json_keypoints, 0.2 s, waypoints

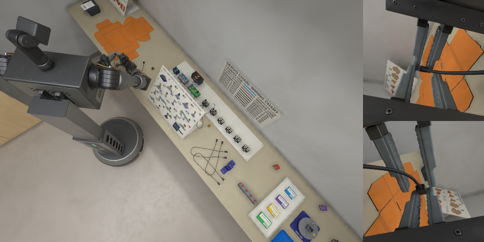R 604 -51 909, 66 74 -10, 16 0 99, 12. L 585 -30 910, 87 -47 -14, -16 1 -99, 28. Base. Camera -415 -634 2284, 33 -2 -94, 10 -99 6
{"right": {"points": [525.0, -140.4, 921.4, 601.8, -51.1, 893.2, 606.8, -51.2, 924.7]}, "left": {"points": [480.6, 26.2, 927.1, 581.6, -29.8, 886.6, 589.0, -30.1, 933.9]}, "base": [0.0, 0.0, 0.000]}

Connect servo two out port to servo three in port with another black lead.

{"right": {"points": [525.0, -140.3, 921.4, 602.7, -51.1, 899.0, 605.8, -51.1, 919.0]}, "left": {"points": [481.1, 26.7, 926.8, 584.2, -29.4, 900.1, 587.3, -29.5, 919.9]}}
